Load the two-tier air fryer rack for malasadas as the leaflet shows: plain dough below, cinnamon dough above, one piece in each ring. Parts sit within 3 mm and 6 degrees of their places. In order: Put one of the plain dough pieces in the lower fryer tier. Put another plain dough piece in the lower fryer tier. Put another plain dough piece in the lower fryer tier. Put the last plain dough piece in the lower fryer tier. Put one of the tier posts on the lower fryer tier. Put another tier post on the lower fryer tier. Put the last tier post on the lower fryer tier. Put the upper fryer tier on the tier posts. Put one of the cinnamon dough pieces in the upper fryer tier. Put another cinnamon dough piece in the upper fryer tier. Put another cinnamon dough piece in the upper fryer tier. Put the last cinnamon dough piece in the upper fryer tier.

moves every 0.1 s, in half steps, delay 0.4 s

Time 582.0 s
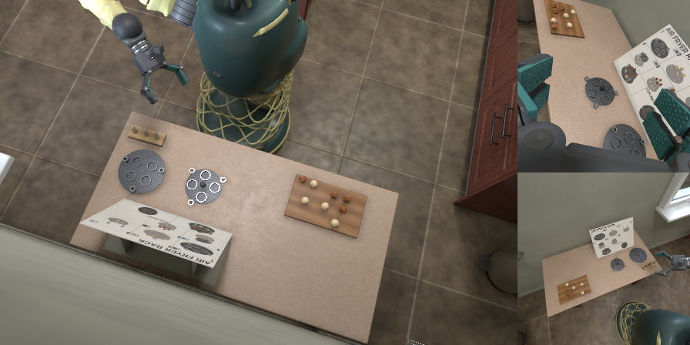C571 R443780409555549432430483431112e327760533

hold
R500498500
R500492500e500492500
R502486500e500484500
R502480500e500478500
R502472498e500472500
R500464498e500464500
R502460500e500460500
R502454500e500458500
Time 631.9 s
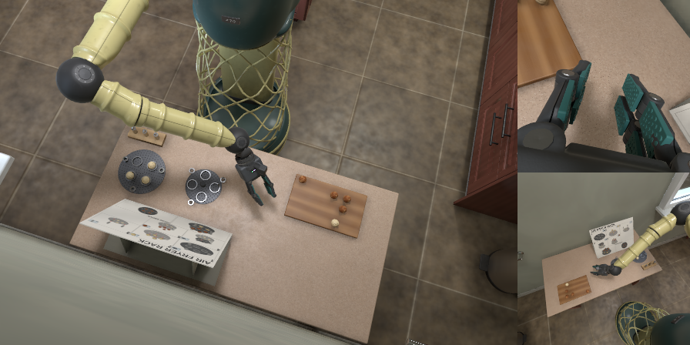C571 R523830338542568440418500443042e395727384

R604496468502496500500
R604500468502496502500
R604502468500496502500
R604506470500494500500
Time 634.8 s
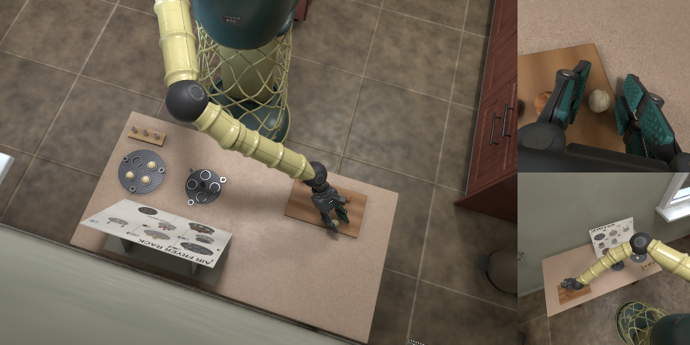C571 R586845319546571446424500435042e463740379

hold
hold
hold
hold
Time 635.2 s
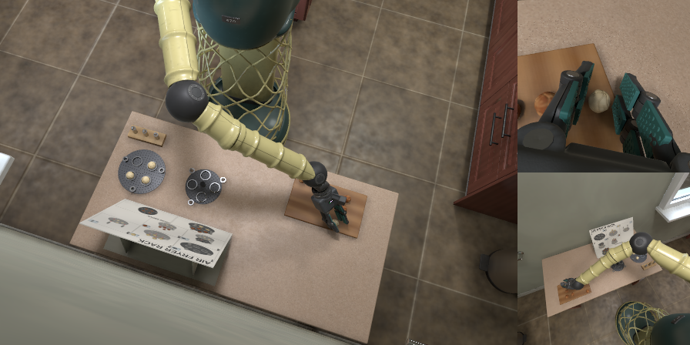C571 R586845319546571446424500435027e463740379

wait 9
R502486500
R502472500
R500468500
R498476502
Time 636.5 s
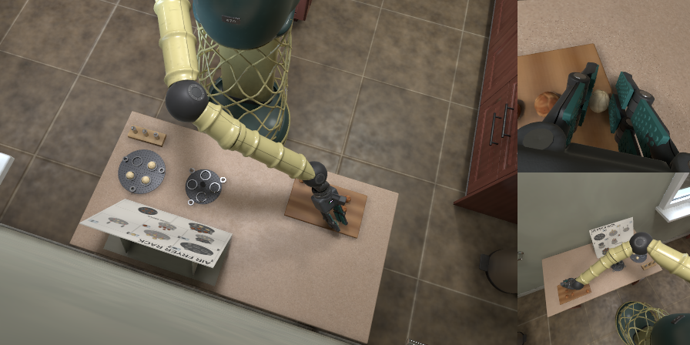C571 R586844319546571446424500435025e463740379

R500486500
hold
hold
hold
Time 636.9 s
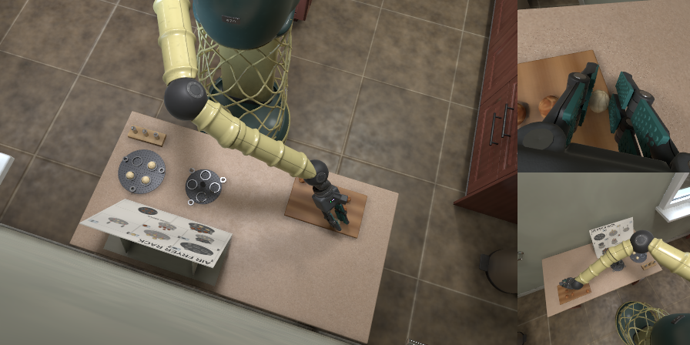C571 R586840319546571446424500435025e462736379

R491482504
R476466507
R444466513500508500500
R416476522500516500500e426478491
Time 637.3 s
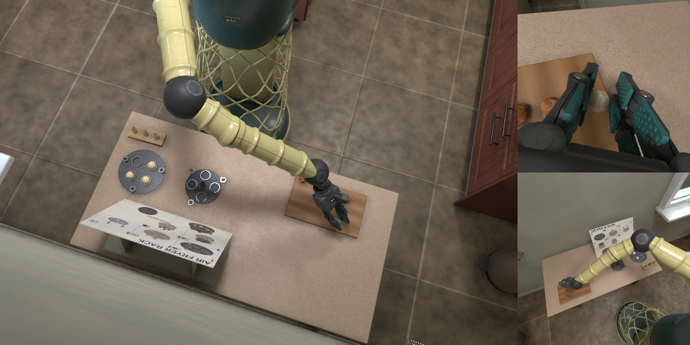C571 R586838319546571446424500435025e462734378

R401486527500520500500e416484493
R396494530502522500500e411492496
R396500530502522500500e416494499
R394500530500522500500e420494502
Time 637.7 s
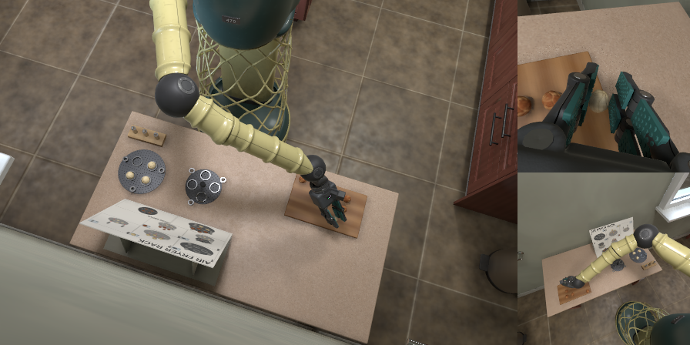C571 R580833321544571445422499437025e455730378

R394502530500522500500e422496505
R394502530500522500500
R394502530502524500500
R394504530502524500500
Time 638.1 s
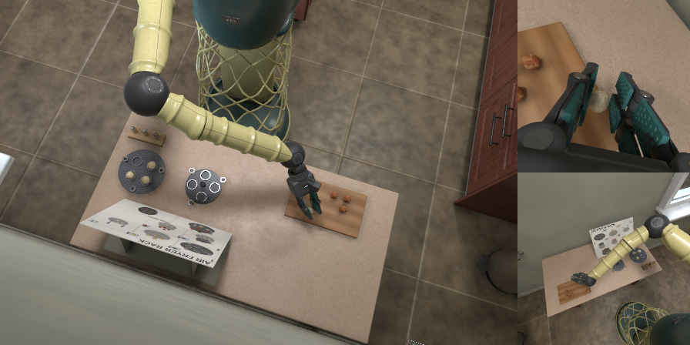C571 R558831327536571439414500450025e436728377

R394502530500522502500
R394502530500522502500
R394502530500522500500e431492519
R394504530502524500500e431492521
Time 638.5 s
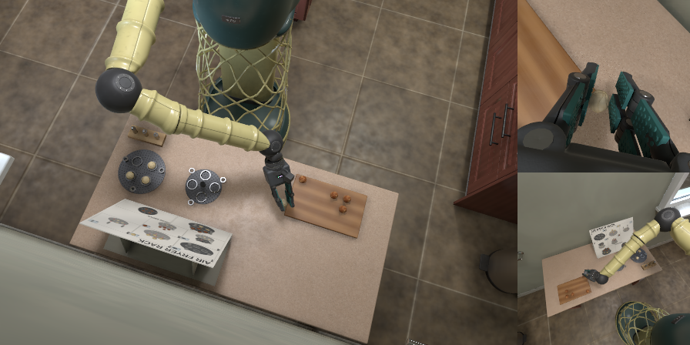C571 R535831334525571434406500465025e419727378

R394502530502524502500
R394504530500522502500
R392502529500522502500
R392502531500524500500
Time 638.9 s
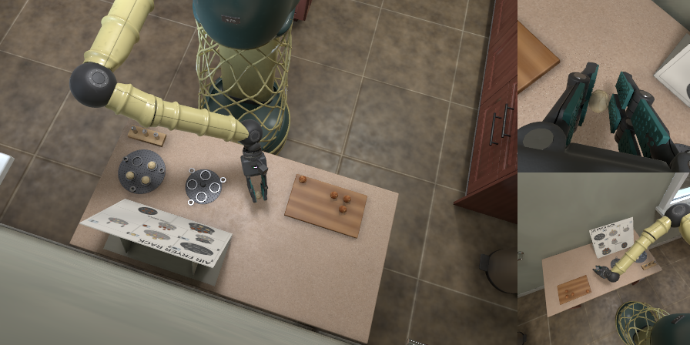C571 R512831341515570431402501480025e402727382

R394502530500524500500
R394504530502522502500
R394502532502522502500
R394502532500524502500e430494543
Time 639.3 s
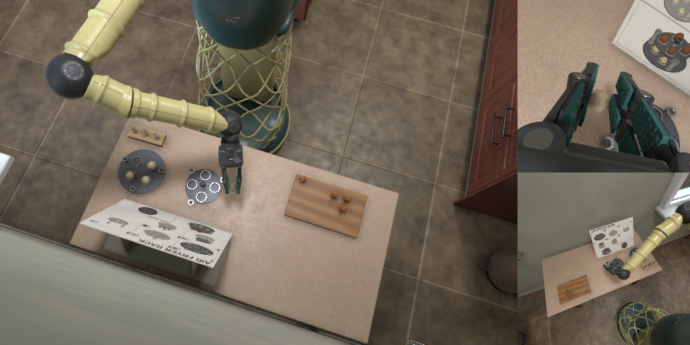C571 R489831348503571429400500496025e386727388

R392502531500524500500e433494548
R392502529500522500500
R394502530502522502500
R394502532502524502500
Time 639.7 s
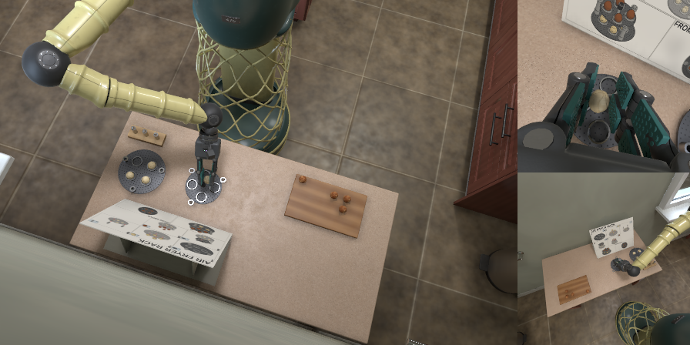C571 R466831354491571430401500513025e369727397

R396502532500524500500
R394502532500522502500
R394504530500522502500
R396508530500522500500
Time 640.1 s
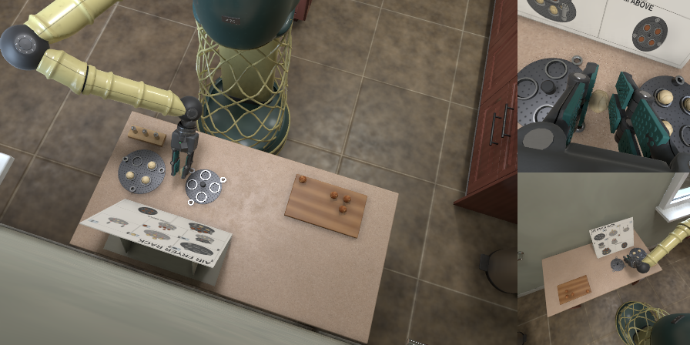C571 R442831361480571432404500529025e354726409

R402516529500522500500
R411524527502520502500
R439530518502516502500
R467530510500510500500
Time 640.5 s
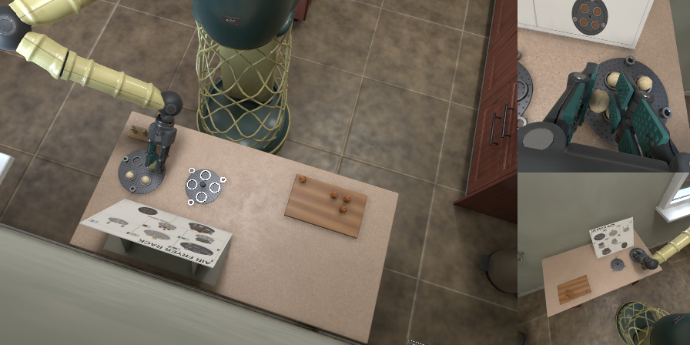C571 R419832368469571437410500545025e339726424

R489518504500506500500
R498506502
hold
hold
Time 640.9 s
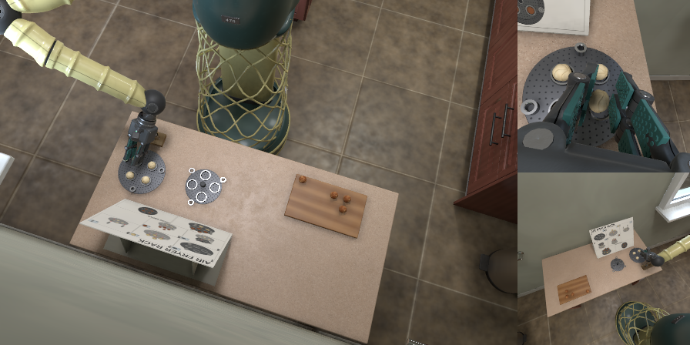C571 R401837374460571442418500557025e330728437

hold
R502510502
R503522507
R503528507
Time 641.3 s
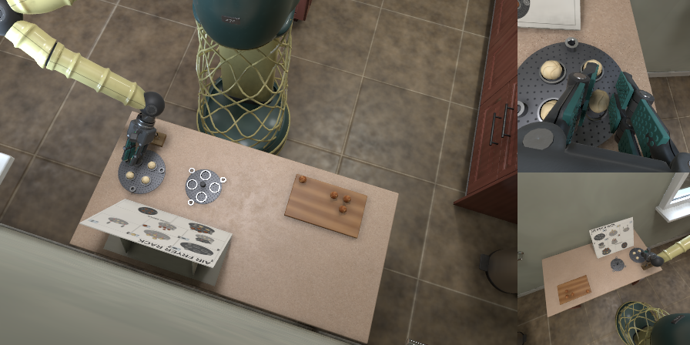C571 R399839374459571443419500559025e329730437

R502526502
R502514500
R502504500
hold
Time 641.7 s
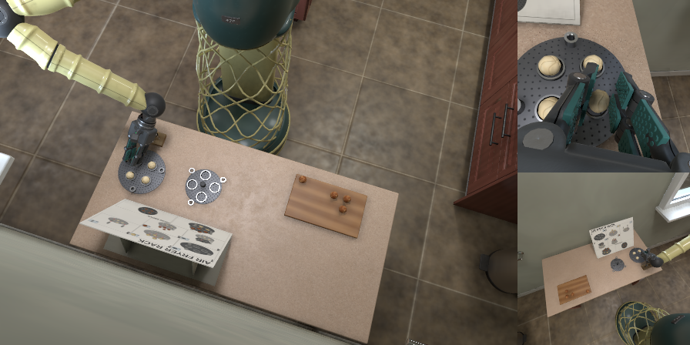C571 R399842375458571443419500559025e330731436

hold
R500500500500500500510
hold
hold
hold
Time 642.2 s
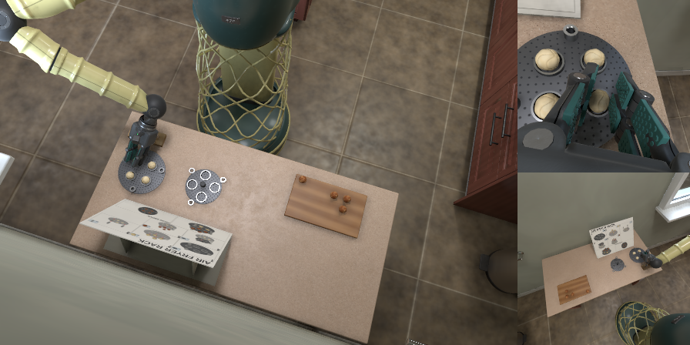C571 R399845375458571443419500559025e331733435

hold
hold
R502476500
R501452504500498500500
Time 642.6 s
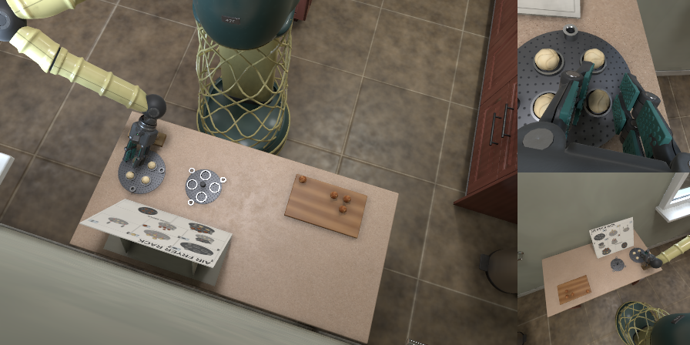C571 R399845375459571443419500559035e331733435

R499438516500492500500
R496440530500484502500
R494454538500474502500
R492472539500466500495
R494482542498462500500
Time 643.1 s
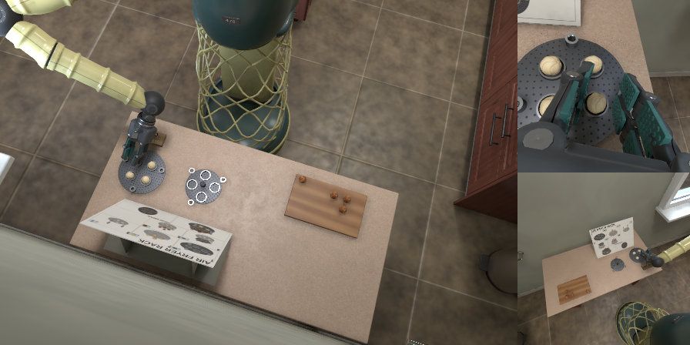C571 R399839376459571442418500558035e329730437

R495488544498462500500
R495492546500462500500
R493494545500462500500
R493498545498462500500
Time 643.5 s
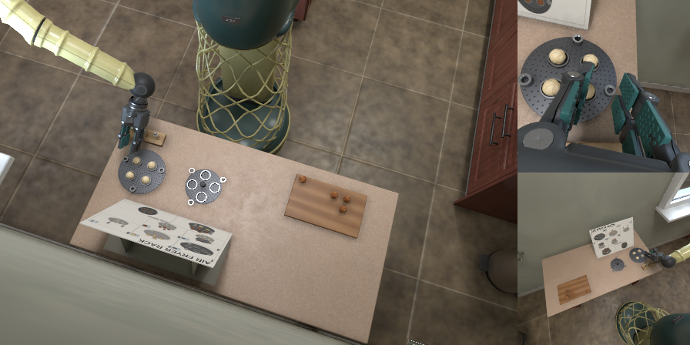C571 R398830384472571435408500539031e321724453

R493500545498462500500
R493504544500464500500
R496506540500466500500
R498510528500472500500
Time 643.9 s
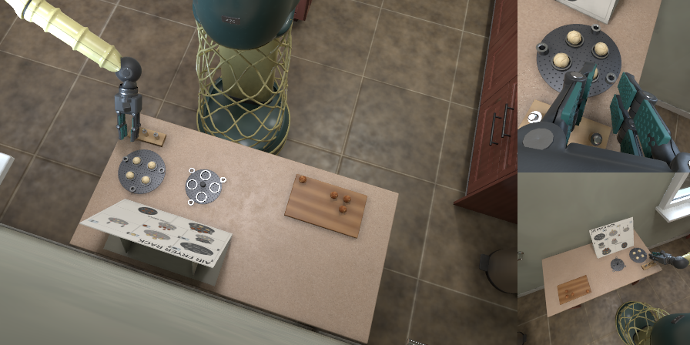C571 R397828394492570429401500512030e312724479

R501512515498482498500
R501510504498490498500
R500504500500496500500
hold
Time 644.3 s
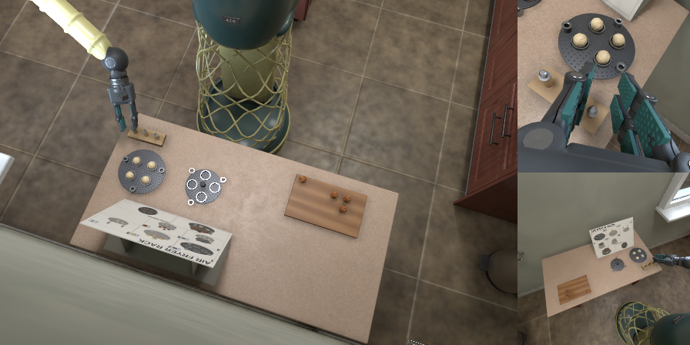C571 R395829403510570429401499485030e309732510

hold
R500520500
R500542500
R502548500
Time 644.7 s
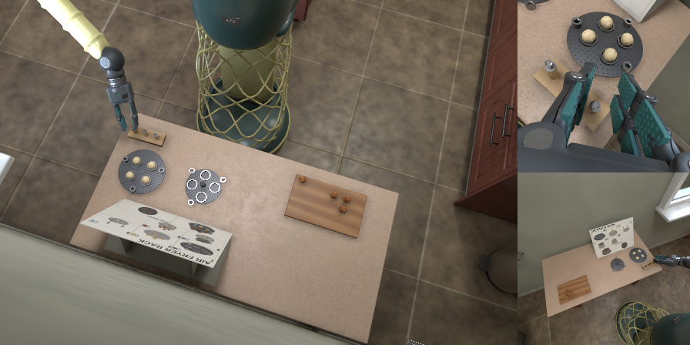C571 R395831404515569430402500479030e310738520

R504540501
R504522503
hold
hold
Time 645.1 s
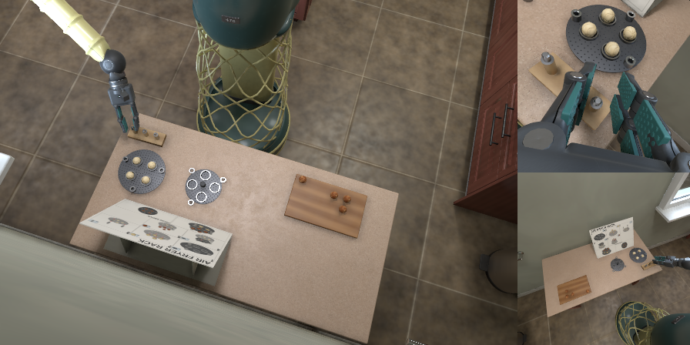C571 R395837404515569430402500479030e309734513

R502500500502500500478
hold
hold
hold
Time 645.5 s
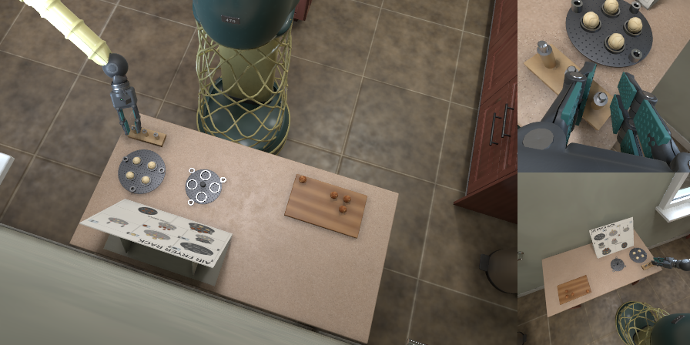C571 R395841404515569429402500479030e309732505

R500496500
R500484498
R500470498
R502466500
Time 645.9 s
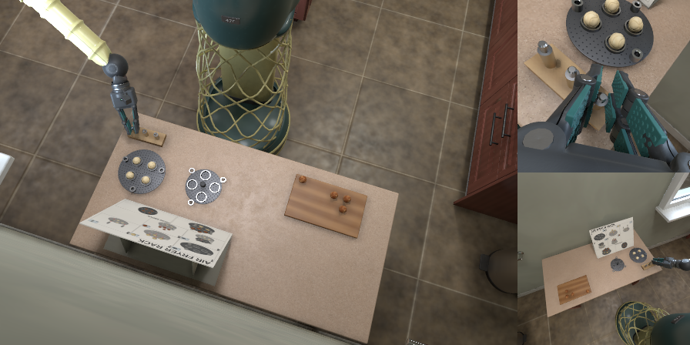C571 R396841404515570430402500479016e309732504

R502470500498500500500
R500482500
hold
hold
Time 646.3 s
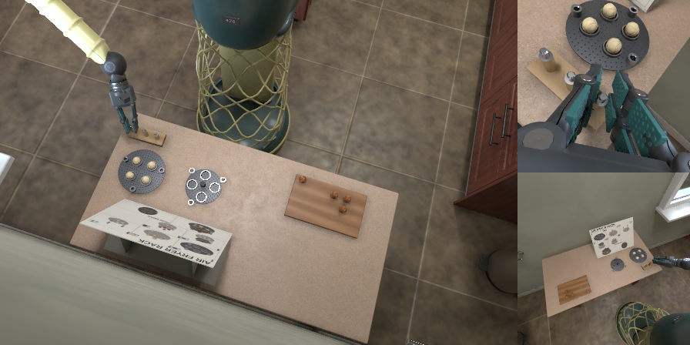C571 R395837404515570430402500479016e309732508

R502500498
hold
hold
R503488486500502500500
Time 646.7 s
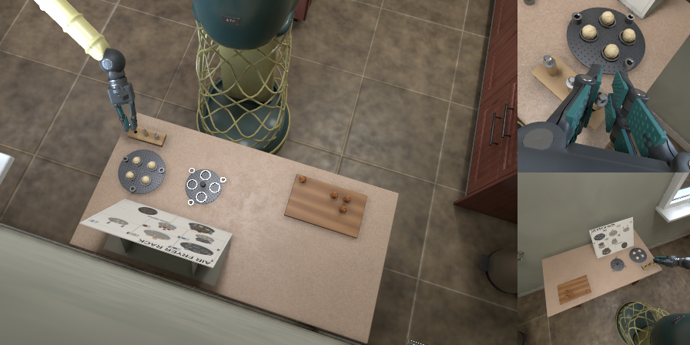C571 R395834404515569430402500479016e309734515

R502480470500504500500
R504482450502510500500
R505488434502516500500
R508492420500520502500
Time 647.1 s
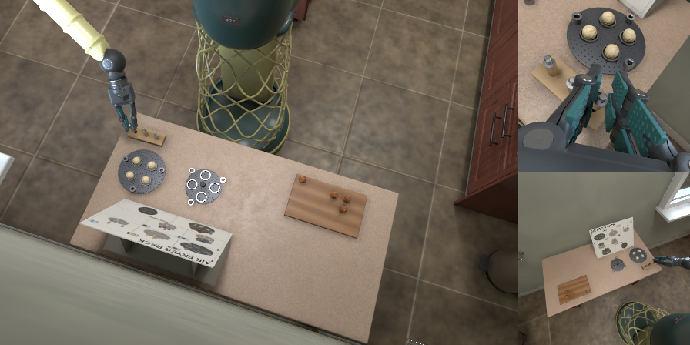C571 R395834404515569430402500479016e309734514

R508492410500522502500
R509492404500522500500
R510494400500524500500e541472366
R508496400500524500500e545478377
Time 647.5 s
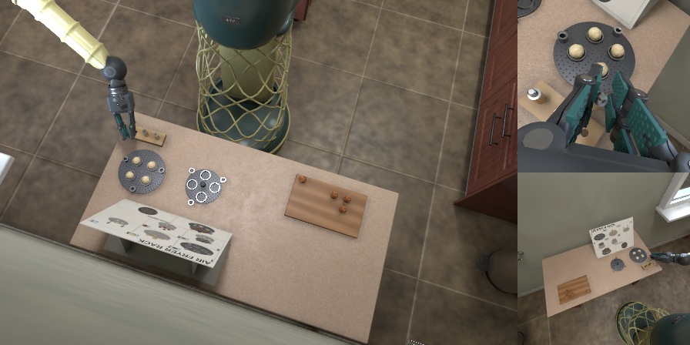C571 R396830391509570429401500488016e310725496

R508500402500524502500e550484384
R506506407500524502500
R507514414500522500500
R506522432500518500500
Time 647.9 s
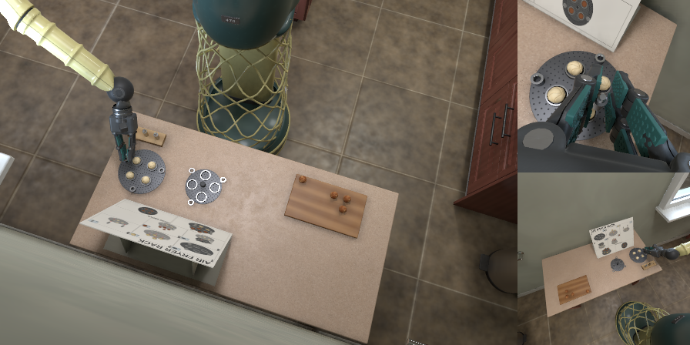C571 R398829370496570429400500505016e317718466

R502528460498512502500
R500522482498508502500
hold
R500500502
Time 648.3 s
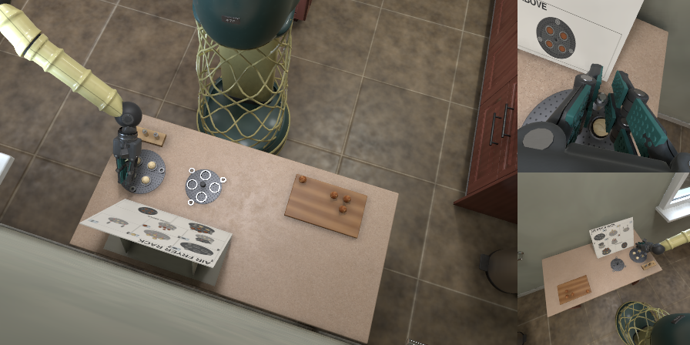C571 R399831350484570430402500522016e327716442

hold
hold
R502510502
R501520504
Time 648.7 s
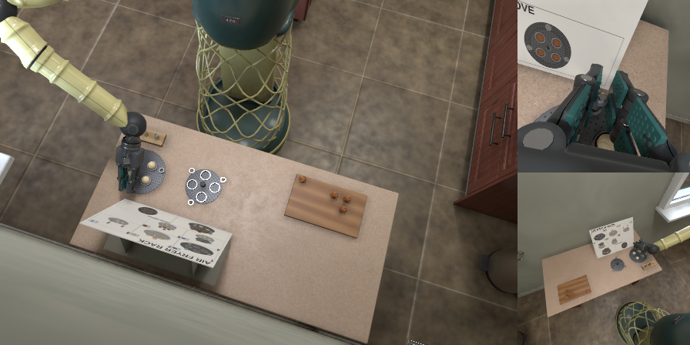C571 R399835346480569431404500527016e332719435

R502524502
R502522500
R502514500
hold
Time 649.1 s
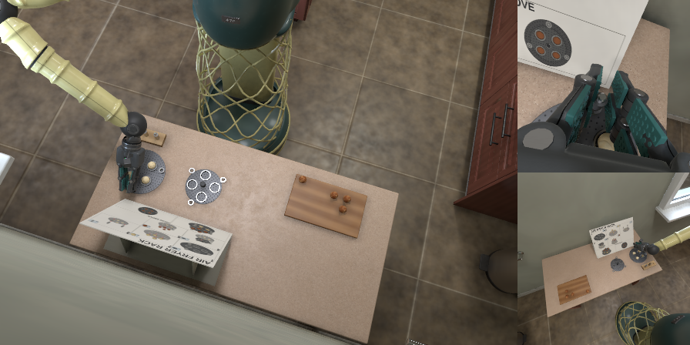C571 R399837347480569431404500527016e332720435

hold
R502502500502500498513
hold
hold
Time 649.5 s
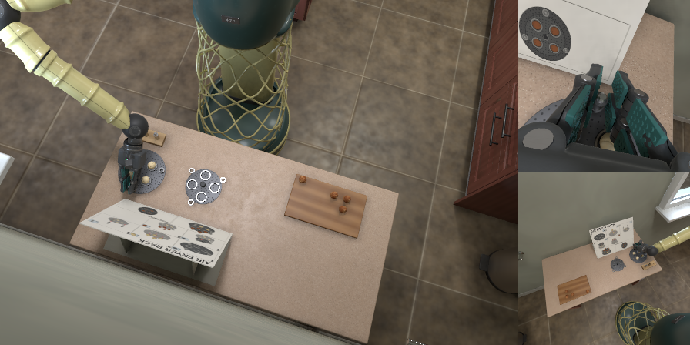C571 R399840347480569430404500527016e332723434

hold
hold
hold
R500480500
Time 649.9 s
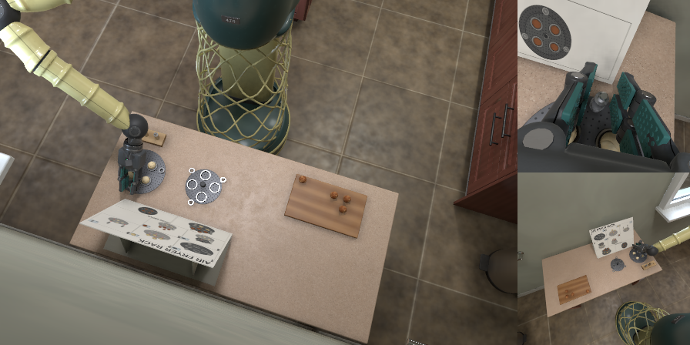C571 R399841347481570431404500527029e332723434

R503462505
R512458533504508499500
R520466563509514498500
R528478581511518498500
R531486590511518496500
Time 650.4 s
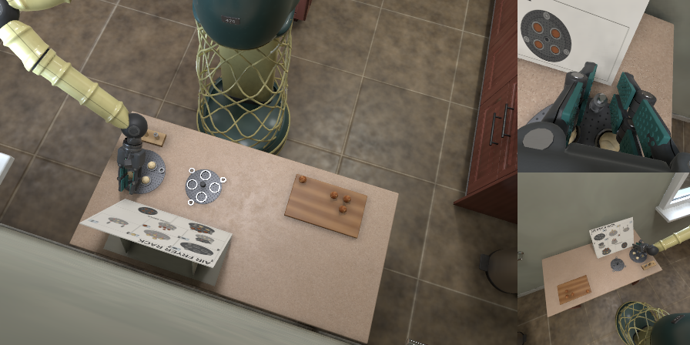C571 R399838347481570431404500527029e332722434

R532490592509516496500
R532492594509516498500
R534492597509514498500
R534492595507510497500e503504495
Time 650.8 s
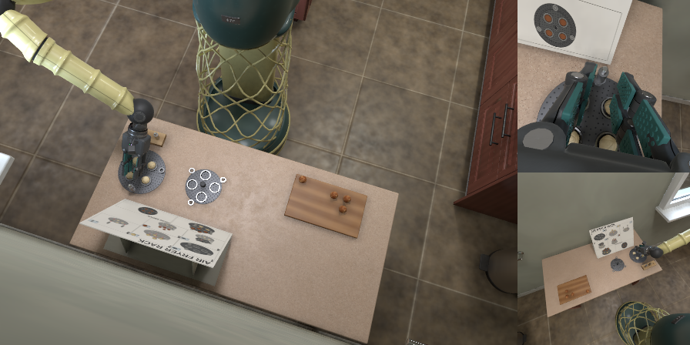C571 R404831361476574438407500536029e330717437

R531494588504508499500
R527500579504506499500
R521510557504504499500
R512520533
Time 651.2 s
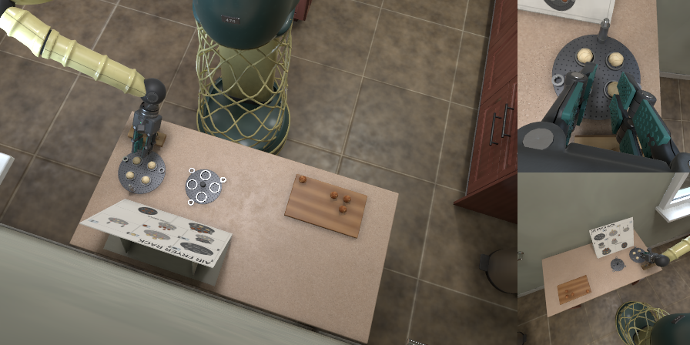C571 R411829382472578445411500546029e330719438

R505516513500502500500
hold
hold
hold
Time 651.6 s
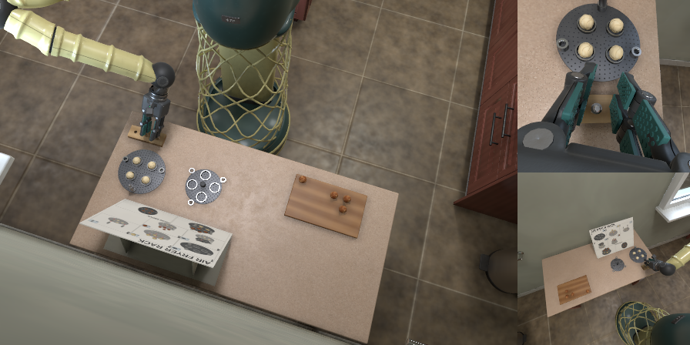C571 R416830396471580447413500549029e330721436

R500518502
R499538504
R500544502
R500538502
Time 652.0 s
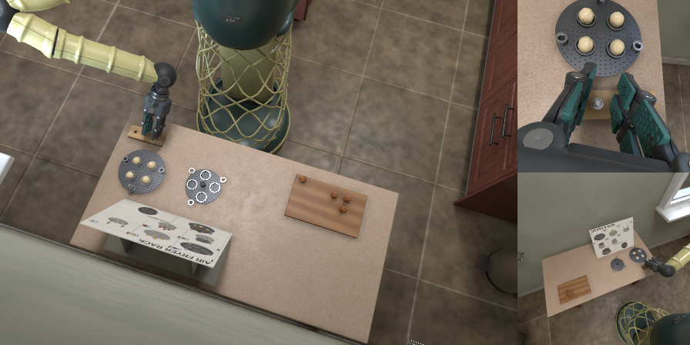C571 R416832397470580448413500549029e331724435

R502522502
hold
hold
R500498500500500500480
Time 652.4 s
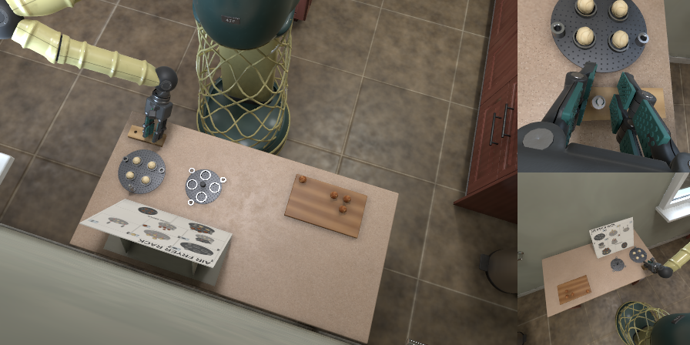C571 R416839398470580448413500550029e332728433

hold
hold
R502500500
R502498500
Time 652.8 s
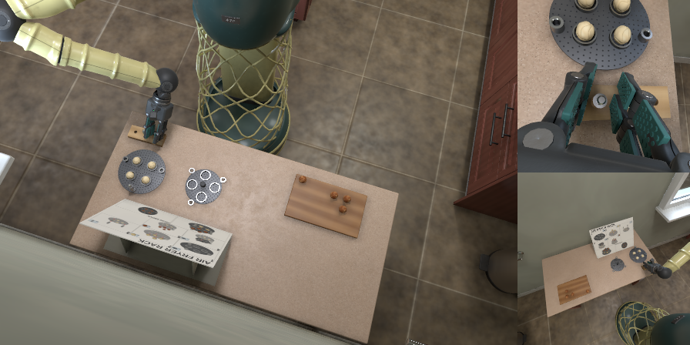C571 R416841398470580447413500550029e333730432

R502484500
R500470500
R500468500
R502472500
R502482500
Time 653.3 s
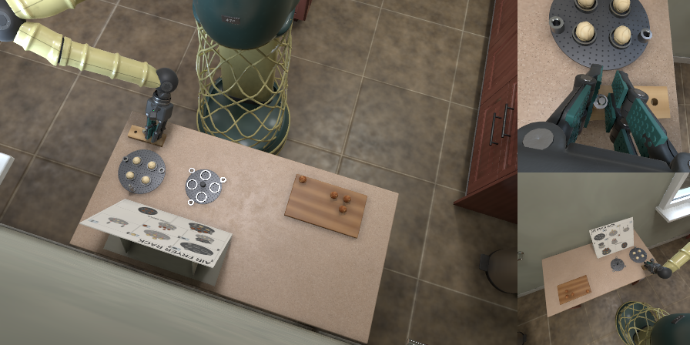C571 R416841398470580447413500550015e332730432

hold
hold
R502490488500498500500
R506480473500494500500
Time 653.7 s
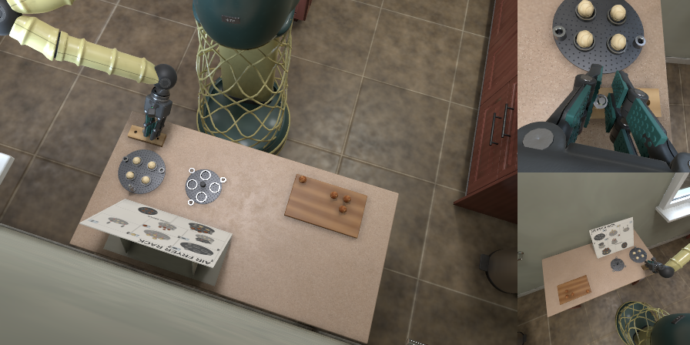C571 R416834398470580447413500549015e331726435

R515482448502484500500
R519492424500476500500
R522498413500470500500
R524502411500468500500
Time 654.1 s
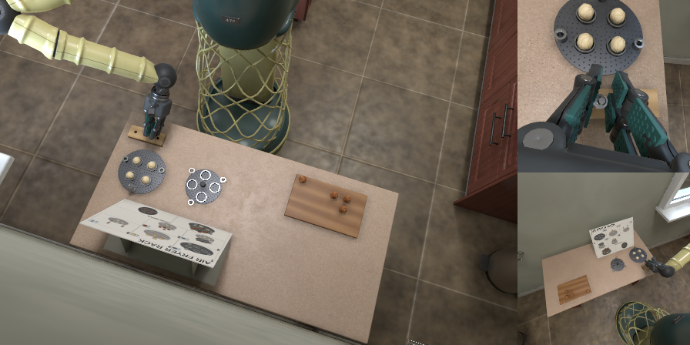C571 R416833397471580447413500549015e331724435

R521508417500470498500
R519512424498472498500
R515516446498478500500
R508518469500484500500
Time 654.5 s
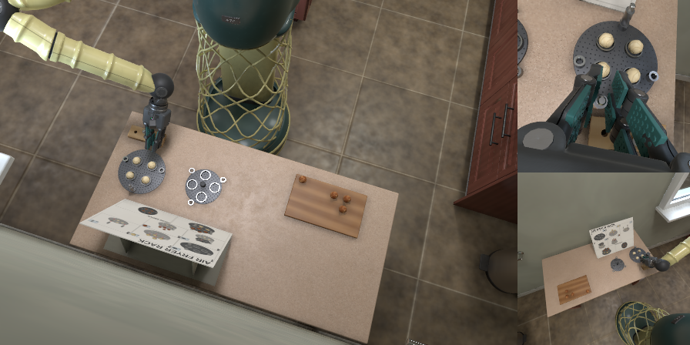C571 R420831382479580444406499534015e334718432

R504512489
R500504498
hold
hold
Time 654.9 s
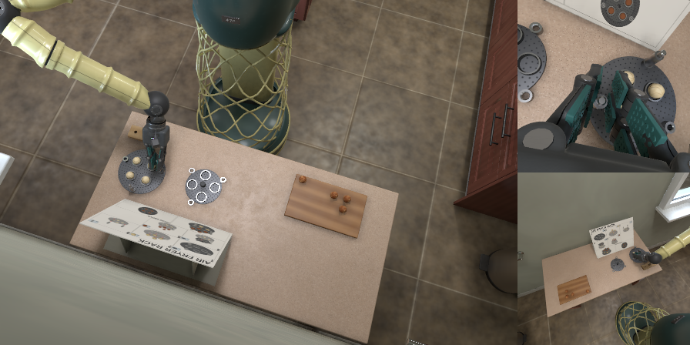C571 R424834366490580441401500516015e337715428

R502510500
R500520502
R500524502
R500522502
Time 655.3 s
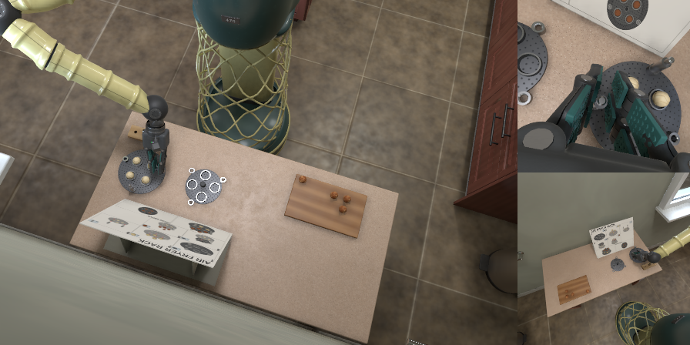C571 R424835365493580441401500512015e338716427

hold
R500502500
R500502500
hold
